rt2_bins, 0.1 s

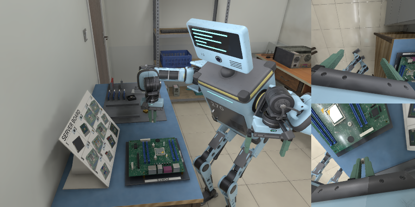R 504 -153 125, -1 0 -100, 72 -70 -1, 12. L 380 379 225, -1 1 -100, 71 -71 -1, 110. Base. Camera 1043 647 751, -50 -72 -48, -82 58 -1

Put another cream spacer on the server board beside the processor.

0 134 146 129 128 128 128 255 128 128 128 128 128 128 0 128 128 128
